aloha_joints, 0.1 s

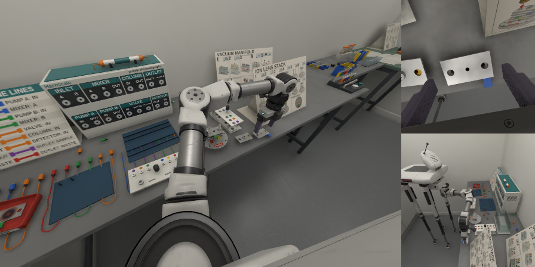R joints 10 104 94 78 75 89 -100, 633 -450 54, -1 0 -100, 24 -97 0, 89. Torso joints 612. Base. Camera 248 -21 505, 67 -18 -72, -26 -96 0
[0.166, 1.812, 1.646, 1.360, 1.313, 1.553, -1.754, 0.81, 0.612, 0.000, 0.000, 0.000]

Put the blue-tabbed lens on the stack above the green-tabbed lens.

[0.161, 1.803, 1.654, 1.370, 1.323, 1.538, -1.758, 0.81, 0.612, 0.000, 0.000, 0.000]
